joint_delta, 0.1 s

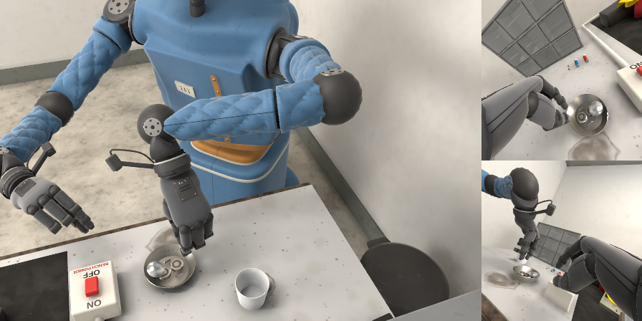R joints 82 10 -40 64 110 -52 -46, 727 62 95, -1 77 -64, 33 60 72, 6, tips 16 30 124, 25 62 125, 6 44 75, -13 40 67. L joints -45 146 71 102 -105 100 -54, 660 237 69, 6 -1 -100, -49 -87 -2, 0, tips 17 -34 124, 25 -58 125, 6 -44 75, -13 -40 67. Torso joints 81. Camera 1032 535 705, -66 -33 -68, -45 89 0

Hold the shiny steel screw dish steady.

R544458509397501446375501t500500500i500500500m500500500r500500500 L500499499500500499502499t500500500i500500500m500500500r500500500
